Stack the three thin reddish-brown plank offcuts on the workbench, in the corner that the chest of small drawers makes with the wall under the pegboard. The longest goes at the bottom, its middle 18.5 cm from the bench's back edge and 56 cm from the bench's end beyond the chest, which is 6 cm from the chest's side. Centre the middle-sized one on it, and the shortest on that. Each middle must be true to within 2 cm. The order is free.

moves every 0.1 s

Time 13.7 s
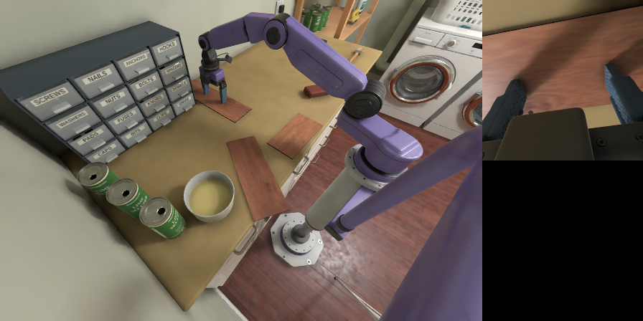C555 R470623423500600500423500563094e524547388

hold
hold
R501495498
R503487495
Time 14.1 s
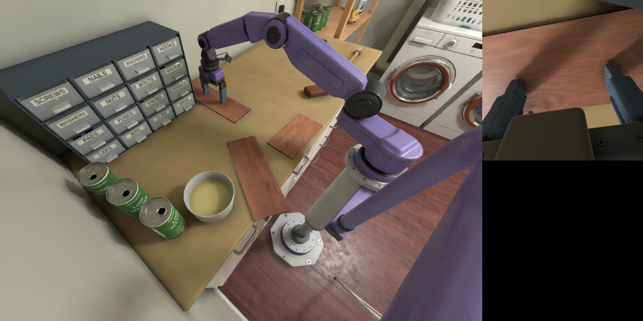C555 R470621422500600500423500563094e524546388

R508479485503502502500
R514477473506504503500
R518482464508505504500e527456473
R521490459509506504500e528462470
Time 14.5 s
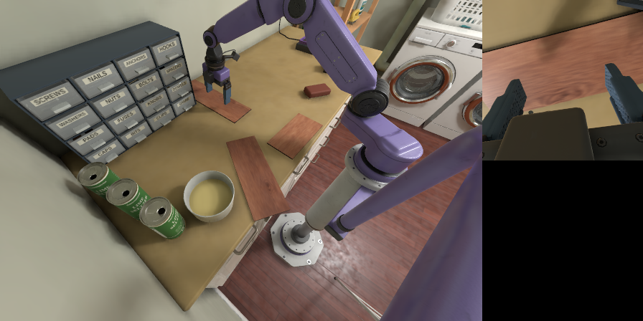C555 R476613410495599510427490568094e532530379

R523493456510506504500
R523493455510506504500
R523493454509507504500
R523493454509507504500
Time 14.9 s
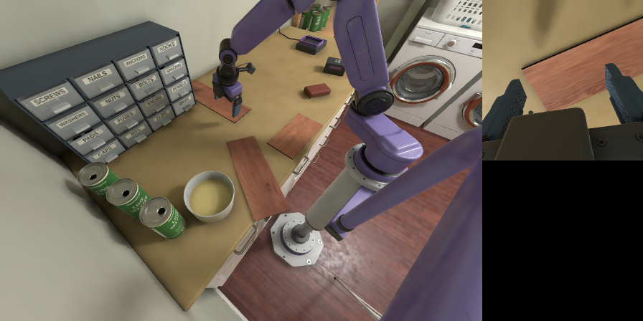C555 R486610389490596526435474571094e543516365

R523493455510507504500
R523493454510507504500
R522494454510508504500
R521494455511508504500
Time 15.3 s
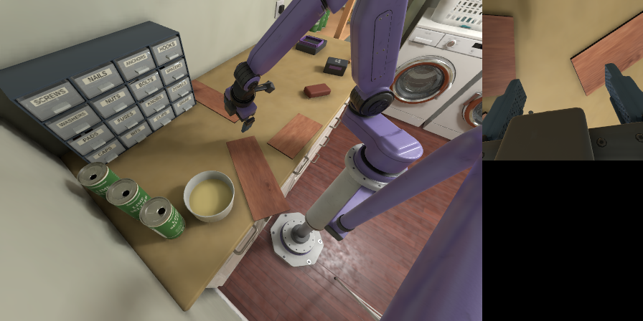C555 R496607369487589543445458572094e551509351

R519494454511508505500
R518495453511509505500
R518496453512509505500
R517496453512509505500
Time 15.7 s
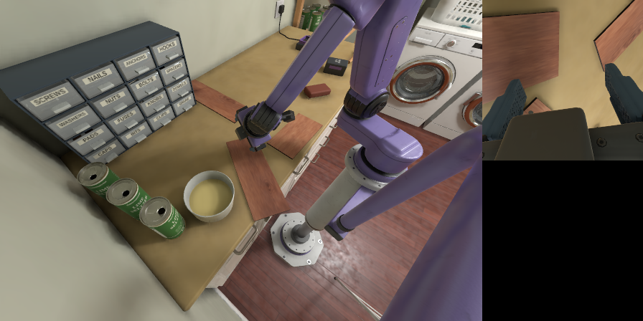C555 R504604348486579560458440568094e551508337

R515497452513509506500e491511459
R515498451513509506500
R514499450513510506500
R512499450514510506500
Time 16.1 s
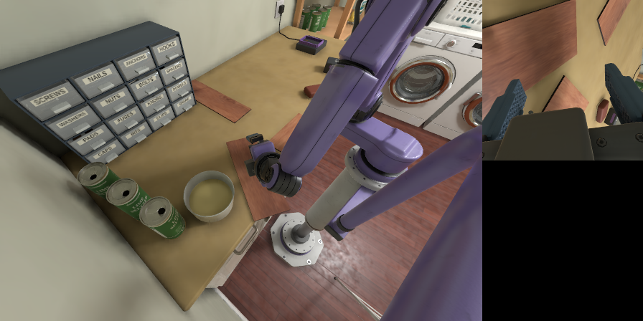C555 R510603326489563577473424559094e546514317

R512499451514509506500
R511500452514509506500
R511500451514510506500
R511500451514510506500
